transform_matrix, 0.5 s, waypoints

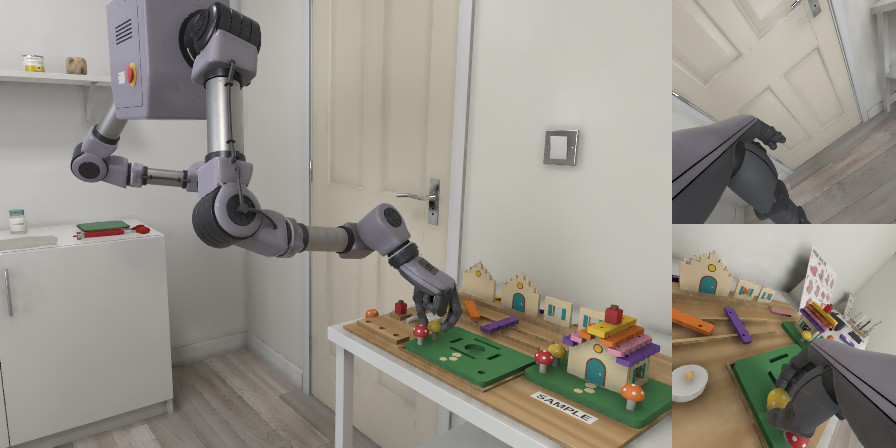R 351 -487 857, 5 -2 -100, 49 -87 5, 25, tips 14 24 125, 22 64 126, 5 64 125, -12 43 56, -28 40 51. L 329 387 892, 0 1 -100, -100 0 0, 96, tips 15 12 123, 26 -105 124, 5 -106 125, -16 -106 122, -40 -102 103. Base. Camera -386 -1149 1237, 58 79 -18, 81 -59 1
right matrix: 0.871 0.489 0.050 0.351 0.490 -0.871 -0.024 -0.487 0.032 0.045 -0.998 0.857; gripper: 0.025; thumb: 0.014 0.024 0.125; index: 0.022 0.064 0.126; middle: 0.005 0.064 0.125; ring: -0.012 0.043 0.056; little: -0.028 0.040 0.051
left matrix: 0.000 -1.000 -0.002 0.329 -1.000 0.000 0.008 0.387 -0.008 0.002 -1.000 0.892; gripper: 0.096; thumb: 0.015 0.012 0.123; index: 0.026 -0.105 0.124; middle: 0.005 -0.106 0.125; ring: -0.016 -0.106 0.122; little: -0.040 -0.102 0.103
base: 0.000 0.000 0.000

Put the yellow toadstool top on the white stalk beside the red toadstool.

right matrix: 0.871 0.489 0.049 0.351 0.491 -0.871 -0.024 -0.487 0.032 0.045 -0.998 0.858; gripper: 0.030; thumb: 0.014 0.022 0.125; index: 0.022 0.067 0.126; middle: 0.005 0.067 0.126; ring: -0.012 0.043 0.055
